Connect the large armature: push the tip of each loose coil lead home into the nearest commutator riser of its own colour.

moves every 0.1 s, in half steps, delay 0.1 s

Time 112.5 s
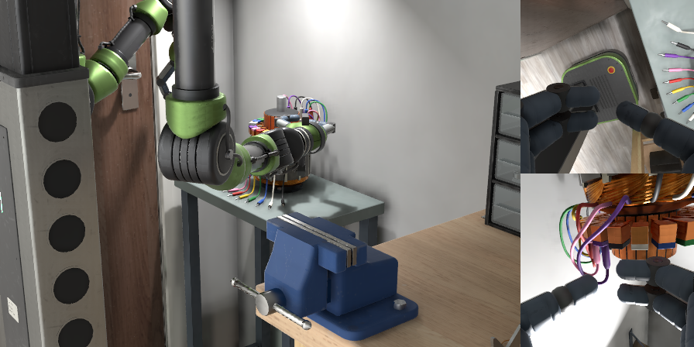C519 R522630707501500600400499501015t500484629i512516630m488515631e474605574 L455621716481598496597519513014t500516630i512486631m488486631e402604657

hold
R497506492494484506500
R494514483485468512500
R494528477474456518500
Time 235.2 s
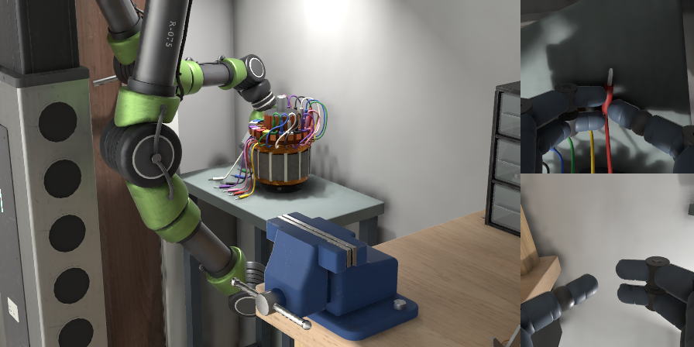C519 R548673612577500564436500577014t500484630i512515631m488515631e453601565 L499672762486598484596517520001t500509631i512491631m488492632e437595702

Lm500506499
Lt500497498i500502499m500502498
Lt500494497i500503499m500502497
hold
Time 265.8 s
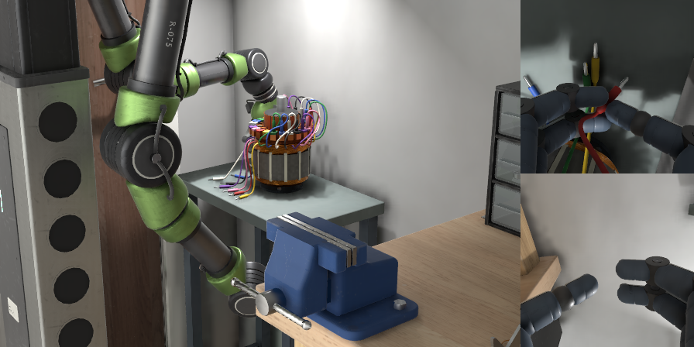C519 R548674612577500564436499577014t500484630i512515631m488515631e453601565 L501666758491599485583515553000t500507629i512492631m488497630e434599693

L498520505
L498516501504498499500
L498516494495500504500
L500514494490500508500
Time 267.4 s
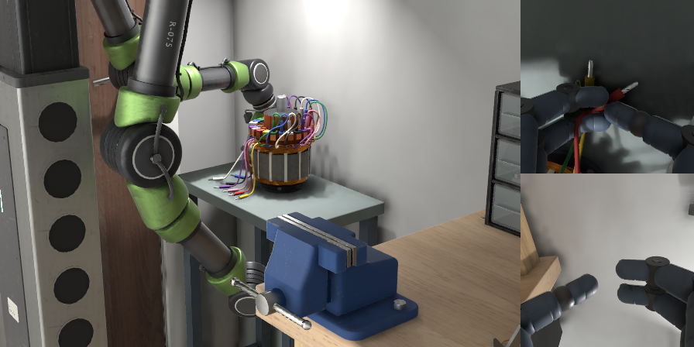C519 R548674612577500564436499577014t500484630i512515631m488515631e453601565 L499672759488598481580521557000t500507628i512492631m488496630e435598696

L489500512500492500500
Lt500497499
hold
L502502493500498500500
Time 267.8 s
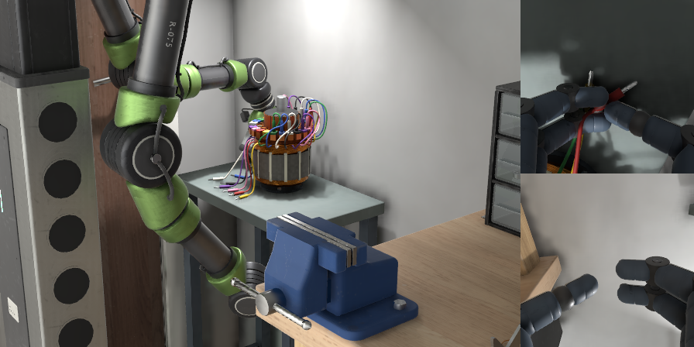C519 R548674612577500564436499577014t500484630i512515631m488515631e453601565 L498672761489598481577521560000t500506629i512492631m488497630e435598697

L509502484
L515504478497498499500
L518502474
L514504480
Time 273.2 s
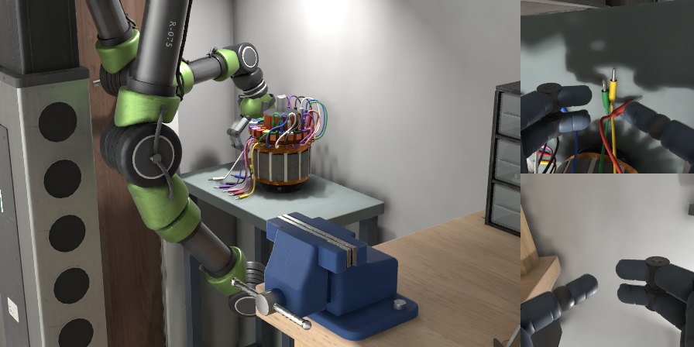C519 R548674612577500564436500577014t500484630i512515631m488515631e453601565 L492662760485598487588520543025t500522629i512480631m488480630e431600693

L479438505575540514500t500501500i500500501m500500501
L479432505576540516500t500500501i500501500m500501500
L479432505575540520500
L479436505574540525500t500499500
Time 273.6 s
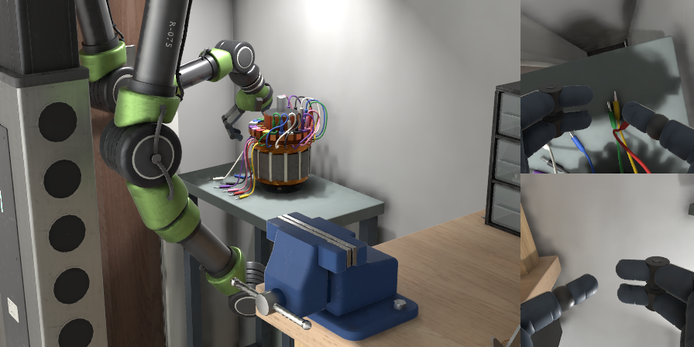C519 R548673612577500564436499577014t500484630i512515631m488515631e453601565 L489653763480593532595511529024t500521629i512480631m488480631e422604679

L479440505572542530500
L479442505569542533500
L480444505568542537500
L482448504566538542500
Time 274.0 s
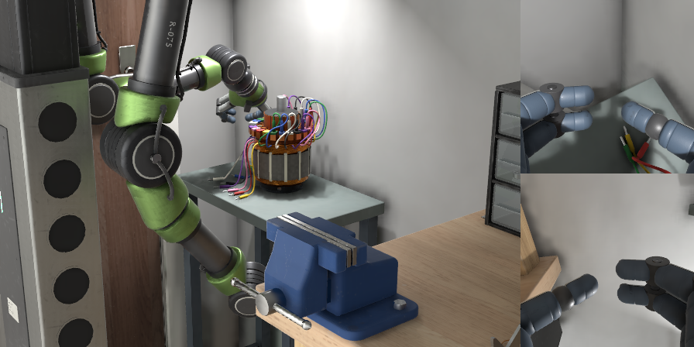C519 R548674612577500564436499577014t500484630i512515631m488515631e453602565 L485642765481566572598518510022t500520629i512481631m488481630e412605669

L484450503565536547500
L484454503563534552500
L485458501560532555500
L487464500559530558500
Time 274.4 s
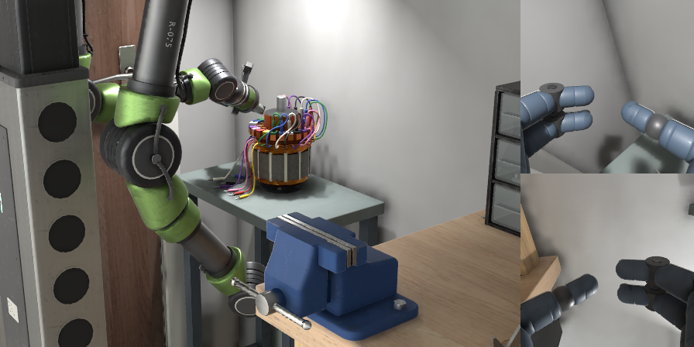C519 R548673612577500564436499577014t500484630i512515631m488515631e453602565 L483633766486533593593538500022t500520629i512481631m488481630e404605663

L491470499557528560500
L493476498554526563500
L497478497552522564500
L499480496551520567500
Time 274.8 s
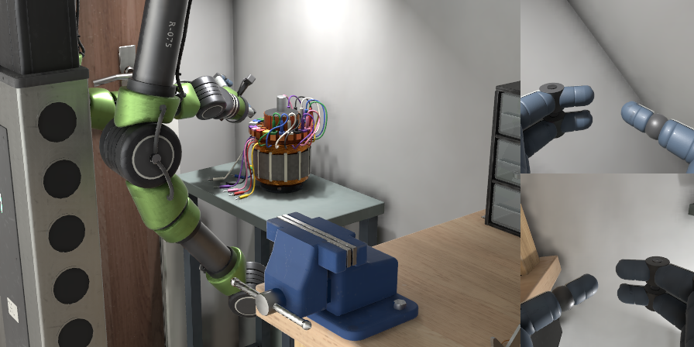C519 R548673612577500564436499577014t500484630i512515631m488515631e453602565 L481625767501492600571570505022t500520629i512481631m488481630e399604660

L501480497549518567500
L501482497548516570500
L501482497549514572500
L501486497549512572500
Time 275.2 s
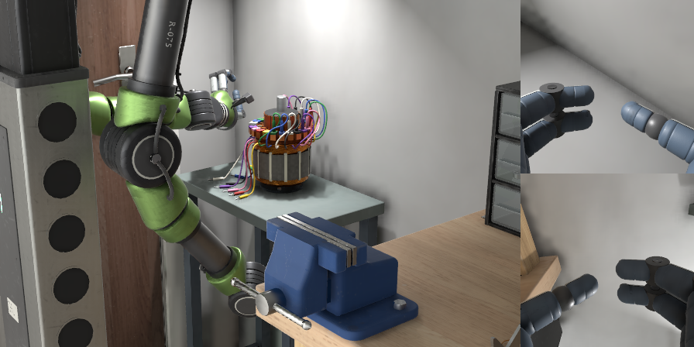C519 R548673612577500564436499577014t500484630i512515631m488515631e453601565 L482621766521467592539589523022t500520629i512481631m488481630e398604658

L503490497547510572500
L505492496545510573500
L507494495545508573500
L509496495545508573500
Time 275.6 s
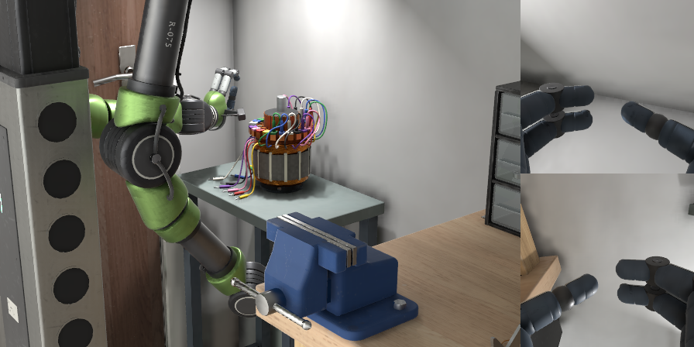C519 R548673612577500564436499577014t500484630i512515631m488515631e453601565 L483619765545456578502588548022t500520629i512481631m488481630e398604656

L509498495545506573500
L511500494543506574500
L511500494543506574500
L511504496544506576500
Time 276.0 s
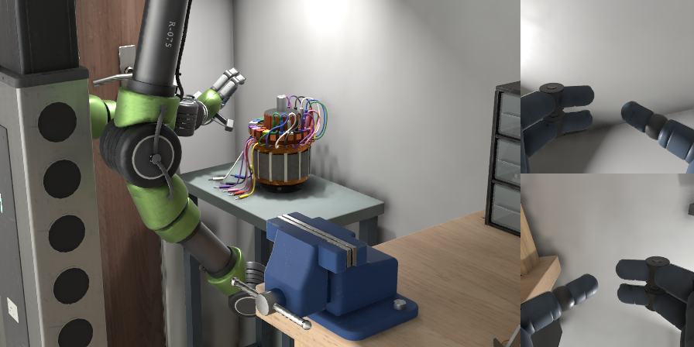C519 R548673612577500564436499577014t500484630i512515631m488515631e453602565 L486619764567462564470565570022t500520629i512481631m488481630e399604655

L511506496544506576500
L511508496544504576500
L511508494543506574500
L511512496541506574500
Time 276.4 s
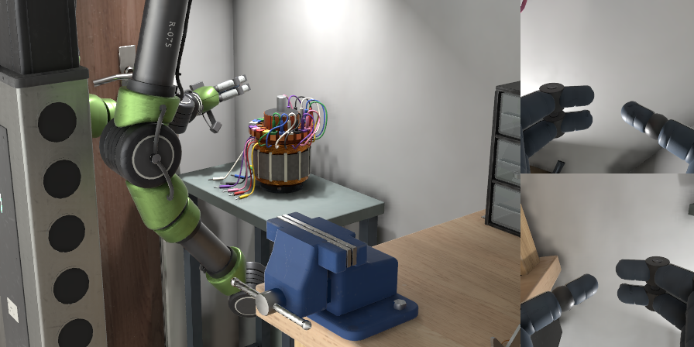C519 R548673612577500564436499577014t500484630i512515631m488515631e453602565 L488620763583481553452526584022t500520629i512481631m488481630e399603654

L511512496541508574500
L511514496540510577500
L509516497540510577500
L508520499540512577500
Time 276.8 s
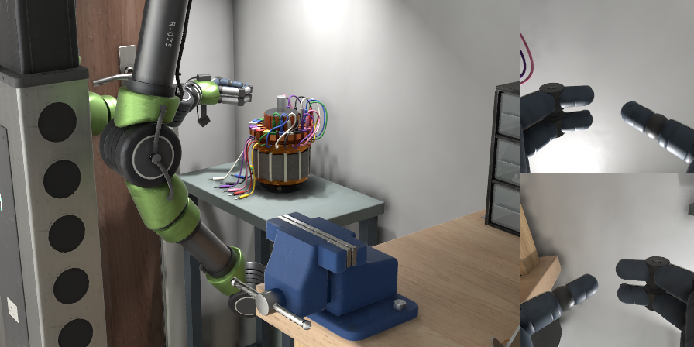C519 R548673612577500564436499577014t500484630i512515631m488515631e453602565 L491623762588507548454482587022t500520629i512481631m488481630e399603653

L508522499537514576500
L509524501536516577500
L509524501534520577500
L509528501534522577500
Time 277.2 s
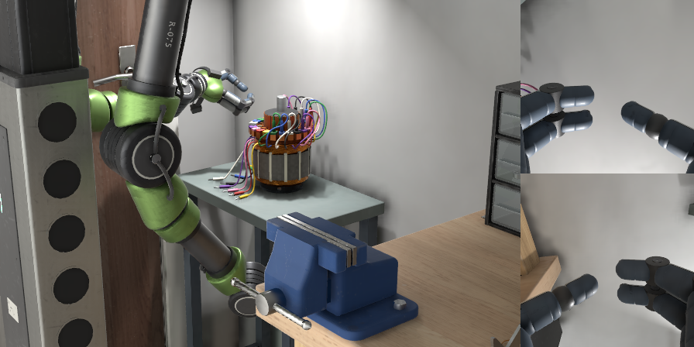C519 R548673612577500564436499577014t500484630i512515631m488515631e453602565 L492627762583533546474449582022t500520629i512481631m488481630e400604654

L505530502531526576500
L504534501529530577500
L504536501525536576500
L505540502518540574500
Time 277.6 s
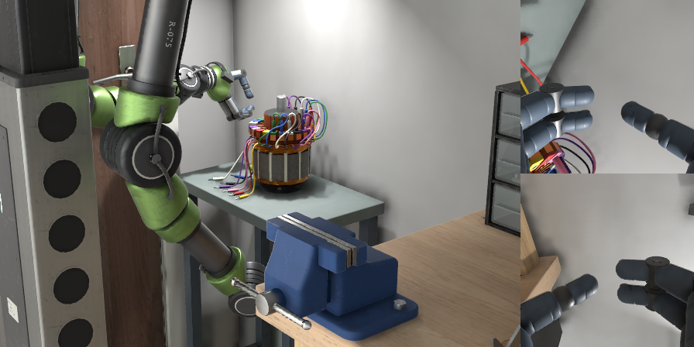C519 R548673612577500564436499577014t500484630i512515631m488515631e453602565 L493634763565562545519430569022t500520629i512481631m488481630e402604657

L505546502511544573500
L505552502499546570500
L503558501489548570500
L504560499473546567500
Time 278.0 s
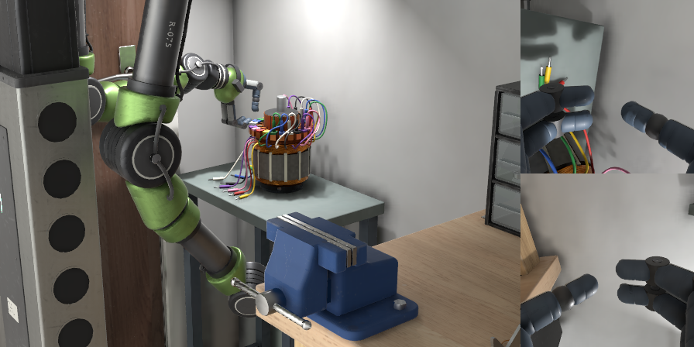C519 R548673612577500564436499577014t500484630i512515631m488515631e453601565 L494642763543582537564443552022t500520629i512481631m488481630e407605663

L506564498461544565500
L508568497449538560500
L507570495442534559500
L506560494437530556500
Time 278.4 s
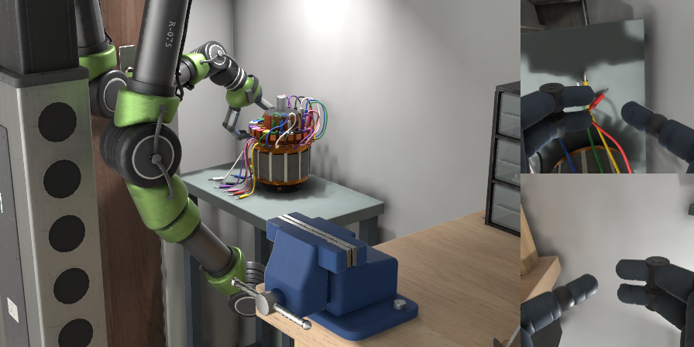C519 R548673612577500564436499577014t500484630i512515631m488515631e453601565 L494653763518597516589477539022t500520629i512481631m488481630e419604679

L503544490440526551500
L499522492457518534500
hold
hold
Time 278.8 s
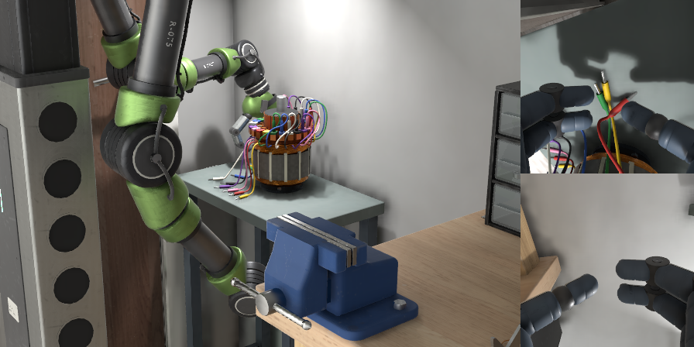C519 R548674612577500564436500577014t500484630i512515631m488515631e453601565 L494663761483596478595522522022t500520629i512481631m488481630e435597700

L496498495498500501500
L499498498
hold
hold
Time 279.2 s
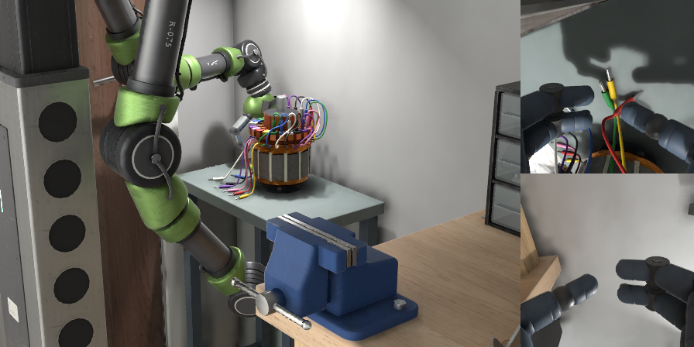C519 R548673612577500564436499577014t500484630i512515631m488515631e453601565 L494663760481595475595525520022t500520629i512481631m488481630e436596702

hold
hold
L503506484
L508512469501502502500
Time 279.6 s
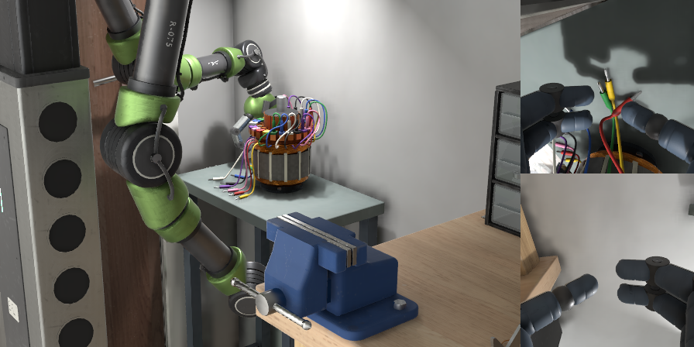C519 R548674612577500564436500577014t500484630i512515631m488515631e453601565 L494664760481595475595525520022t500520629i512481631m488481630e436595702

L512518462
L511518464
L508518474
L506516481
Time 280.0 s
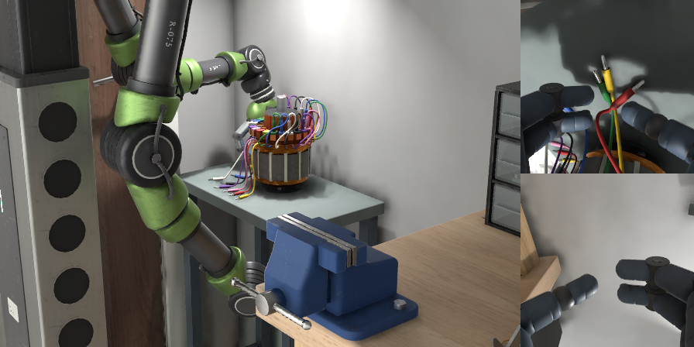C519 R548674612577500564436499577014t500484630i512515631m488515631e453601565 L496666755479595475595526519022t500520629i512481631m488481630e436597699

L505514490t500498499i500502499m500501499
L504512494t500497500i500503500m500503500
L506508498t500499500i500501500m500501500
L506506500t500497499i500502500m500502500
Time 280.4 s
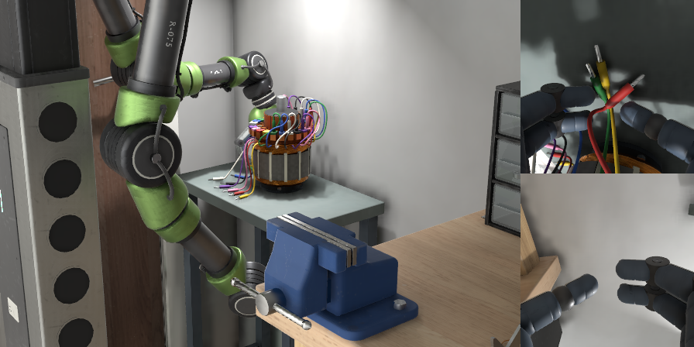C519 R548674612577500564436500577014t500484630i512515631m488515631e453601565 L497669753479595475595525519019t500519629i512483630m488482630e436597698

Lt500499500i500501500m500500501
Lt500498499i500502499m500502499
Lt500500501i500500501m500501500
Lt500498499i500502499m500502499
Lt500500501i500500501m500500501
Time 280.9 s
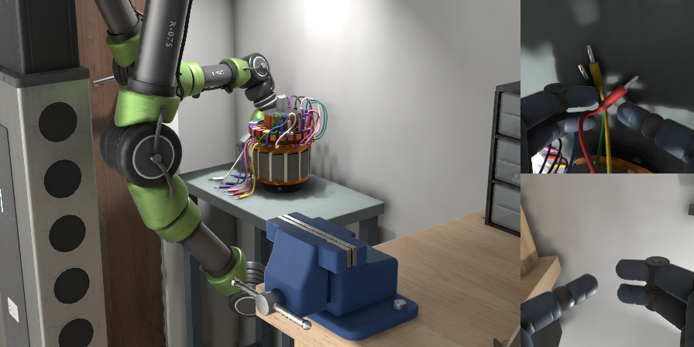C519 R548674612577500564436499577014t500484630i512515631m488515631e453601565 L498670753480595475595525519014t500516629i512485630m488484630e437597699

Lt500498499i500502499m500502500
Lt500500501i500501500m500500501
L499500498t500497500i500504500m500504500
Lt500496501i500504501m500505501
Li500504501m500505500
Lt500496500i500505500m500505500
Lt500495500i500505500m500505500
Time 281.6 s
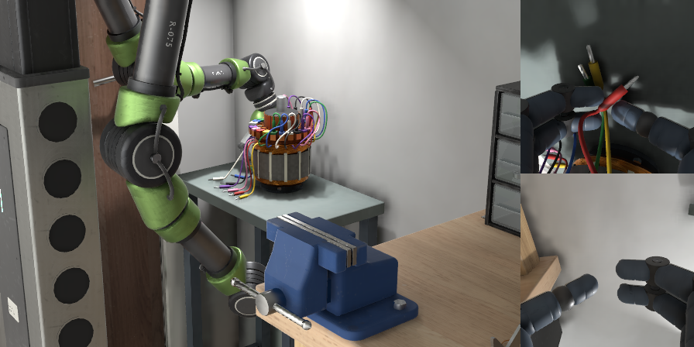C519 R548674612577500564436499577014t500484630i512515631m488515631e453601565 L498670753480595475595525519006t500512629i512489631m488489631e437597699

Lt500495500i500505500m500505500
Lt500499499i500502499m500501499
Lt500496497i500504497m500503498
Lt500495497i500505497
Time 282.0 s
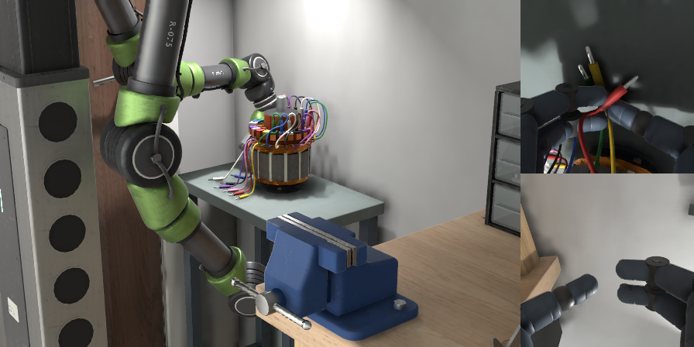C519 R548674612577500564436499577014t500484630i512515631m488515631e453601565 L498670753480595475595525519000t500509630i512491632m488494630e437597699

hold
hold
hold
Li500506498m500502500
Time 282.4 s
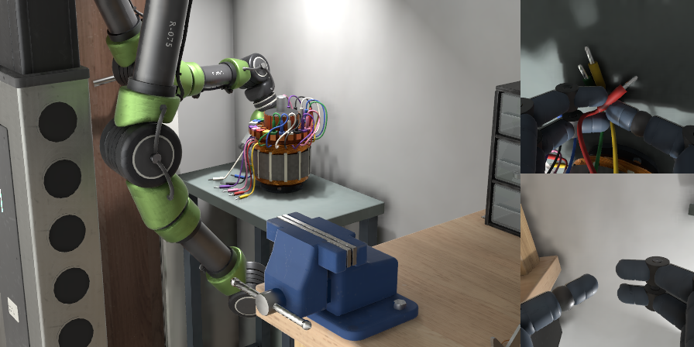C519 R548674612577500564436499577014t500484630i512515631m488515631e453601565 L498670753480595475595525519000t500508629i512491631m488496629e437597699

Lt500493495i500508496m500504498
L497496499t500491494i500510495m500505497
L497494499i500510494
L497490499
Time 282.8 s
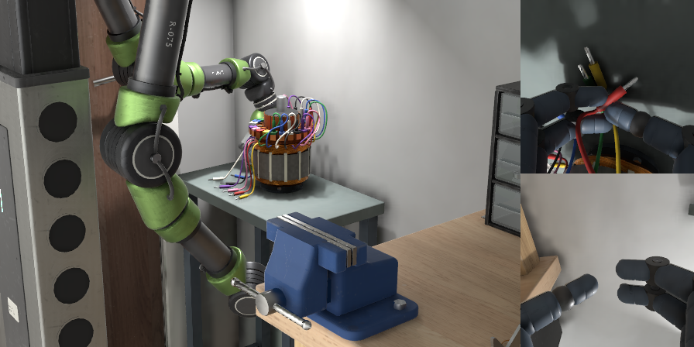C519 R548674612577500564436499577014t500484630i512515631m488515631e453601565 L498670753480595475595525519000t500506628i512492632m488498628e437597699

L499486498
Lt500492495
L500492500
hold
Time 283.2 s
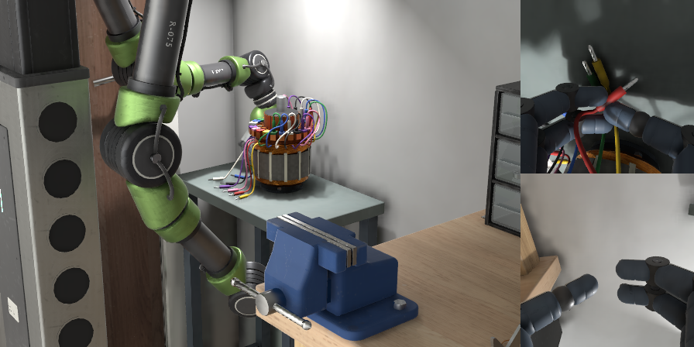C519 R548674612577500564436500577014t500484630i512515631m488515631e453601565 L498668753480595476595525519000t500506628i512492631m488498628e437597698

hold
hold
hold
hold
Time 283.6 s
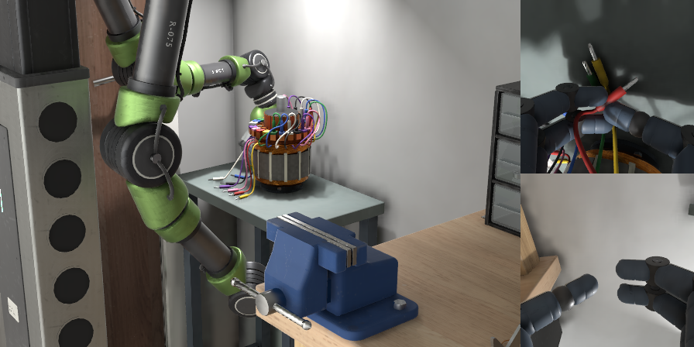C519 R548674612577500564436500577014t500484630i512515631m488515631e453601565 L498668753480595475595525519000t500506628i512492631m488498628e437597699

hold
L499502498
L499504498t500495497i500508496m500501500
L499506498t500496498
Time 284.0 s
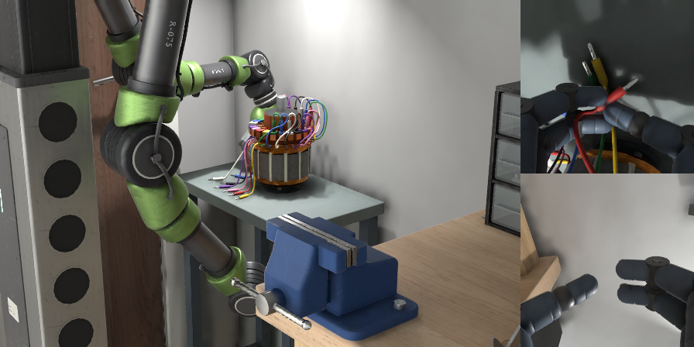C519 R548674612577500564436499577014t500484630i512515631m488515631e453601565 L498669753480595475595525519000t500506628i512492632m488498628e437597699

L499506498i500507496m500500501
Lt500497498i500507496
Li500506497
hold
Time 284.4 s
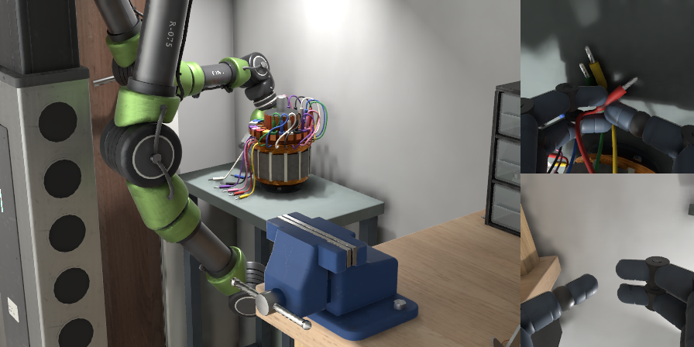C519 R548674612577500564436499577014t500484630i512515631m488515631e453601565 L498670753480595475595525519000t500507628i512491632m488497629e437597699

Lt500497499
hold
Lm500499500
Lt500499499i500503498m500497501
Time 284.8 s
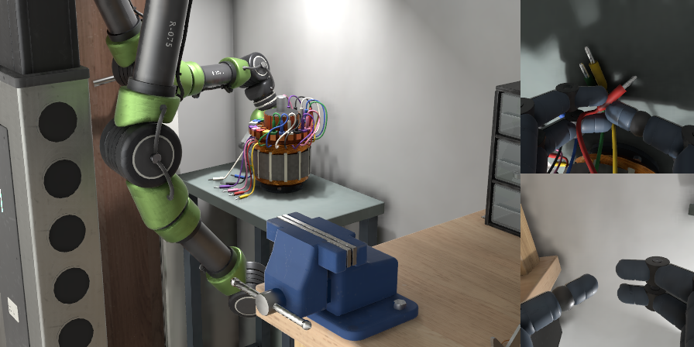C519 R548674612577500564436499577014t500484630i512515631m488515631e453601565 L498670753480595475595525519000t500507629i512491632m488497629e437597699

Lt500503500i500499498m500493501
Lt500506500i500497498m500491501
Li500496499
Lt500504501m500494501
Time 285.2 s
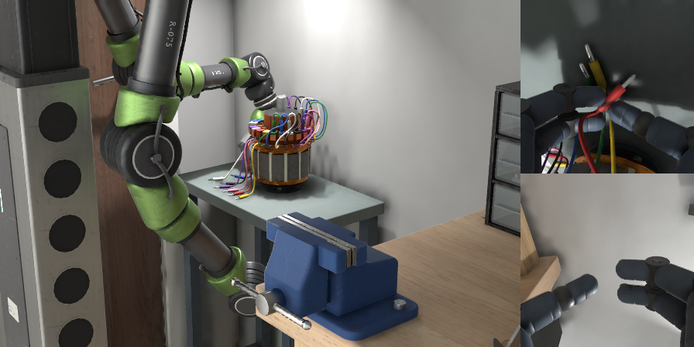C519 R548674612577500564436499577014t500484630i512515631m488515631e453601565 L498670753480595475595525519002t500510629i512490631m488492630e437597699

L497500499t500502500m500498500
L497504499501502502500
L497506499502506506500
hold
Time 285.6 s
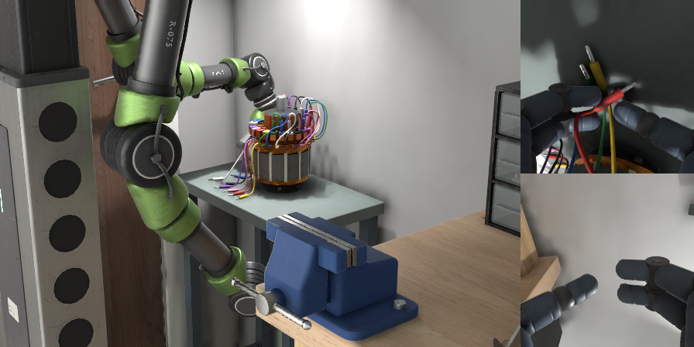C519 R548674612577500564436499577014t500484630i512515631m488515631e453601565 L497670753479595476595526519010t500514629i512487631m488487630e437597699

L499502498i500501500
hold
hold
hold
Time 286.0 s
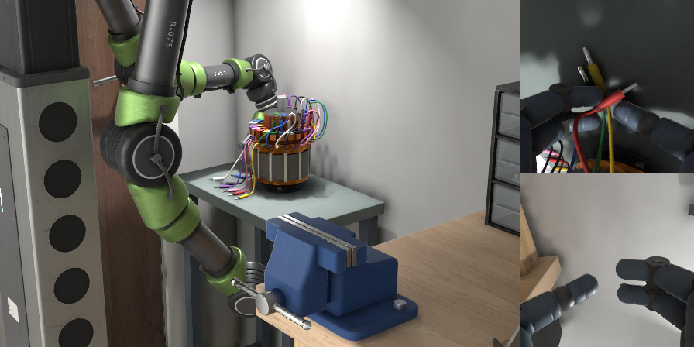C519 R548674612577500564436499577014t500484630i512515631m488515631e453601565 L497671753477594477595528517010t500514629i512488631m488487630e438596699

L497498497500510494500t500501500i500498500m500498500
L494498494498520488500
L494500494498520488500
Lt500501500
hold
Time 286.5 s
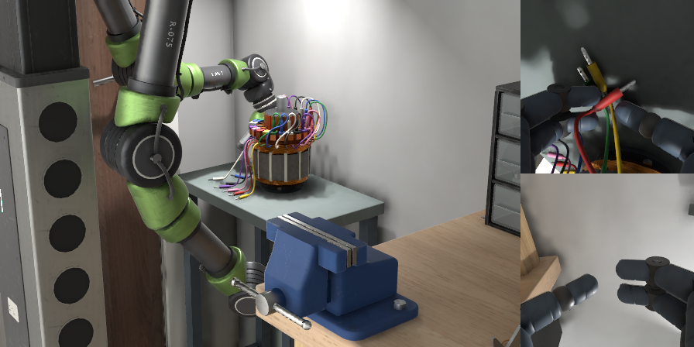C519 R548674612577500564436499577014t500484630i512515631m488515631e453601565 L497671752479595478597523509012t500515629i512486631m488486630e436597699

L499498498499500498500
hold
hold
hold
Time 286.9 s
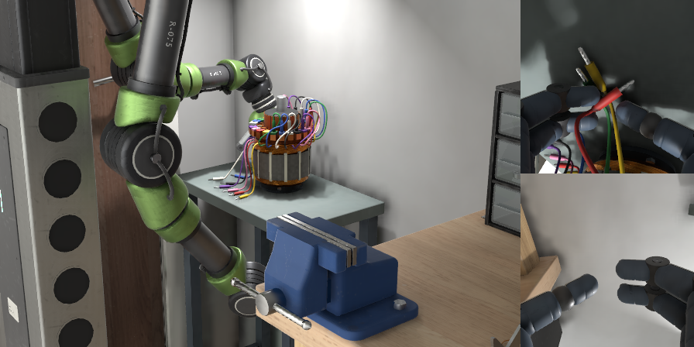C519 R548674612577500564436499577014t500484630i512515631m488515631e453601565 L497671752480596478597522507013t500516629i512486631m488486630e436597698

L497500499506504506500
L497502499510508511500t500496500i500504500m500504500
L497500499510508511500t500495500i500505500m500505500
L499500498i500505500
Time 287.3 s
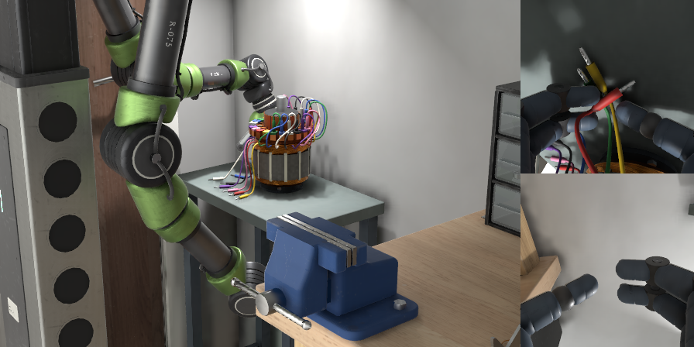C519 R548673612577500564436500577014t500484630i512515631m488515631e453601565 L497671752477596481597524506012t500515629i512486631m488486630e436597698

Lt500495500i500505500m500505500
Lt500495500i500505500m500505500
Lt500501500i500500499m500505500
Li500499499m500505500
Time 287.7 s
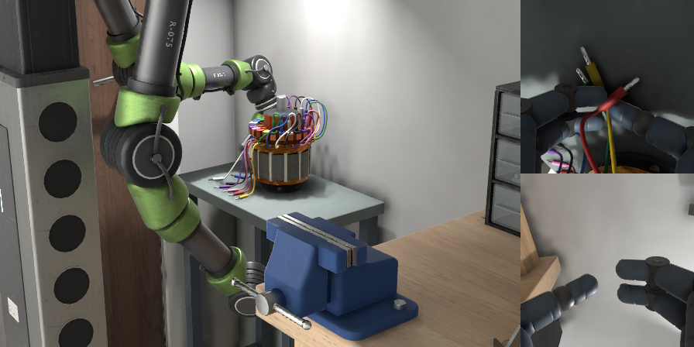C519 R548674612577500564436499577014t500484630i512515631m488515631e453601565 L497671752474595484596527505001t500510630i512491631m488492631e437597698

Lm500505500
Lm500505500
Lt500497499i500502500m500501499
Lt500495498i500503499m500501498
